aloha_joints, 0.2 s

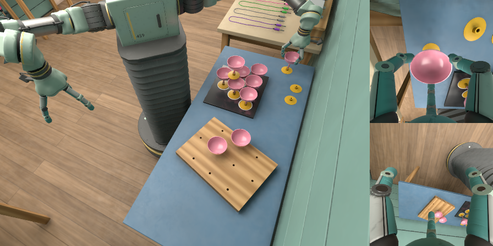R joints 122 58 -102 105 -114 126 58, 437 -328 386, 0 0 -100, -57 82 0, 142, tips 0 -82 147, 71 41 147, -71 41 147. L joints 86 104 -110 75 -105 79 -60, 188 735 100, 0 0 -100, 99 -11 0, 76, tips 0 45 146, 40 -23 146, -40 -24 147. Torso joints 385. Base. Camera 986 -1 952, -54 6 -84, 23 97 -8
[1.500, 1.811, -1.923, 1.305, -1.825, 1.384, -1.040, 0.54, 0.000, 0.045, 0.146, 0.040, -0.023, 0.146, -0.040, -0.024, 0.147, 2.131, 1.009, -1.773, 1.831, -1.987, 2.191, 1.016, 1.00, 0.000, -0.082, 0.147, 0.071, 0.041, 0.147, -0.071, 0.041, 0.147, 0.385, 0.000, 0.000, 0.000]

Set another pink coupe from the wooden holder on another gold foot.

[1.503, 1.806, -1.943, 1.299, -1.810, 1.364, -1.036, 0.43, 0.000, 0.035, 0.145, 0.025, -0.015, 0.144, -0.025, -0.015, 0.144, 2.131, 1.008, -1.773, 1.831, -1.987, 2.191, 1.016, 1.00, 0.000, -0.082, 0.147, 0.071, 0.041, 0.147, -0.071, 0.041, 0.147, 0.385, 0.000, 0.000, 0.000]
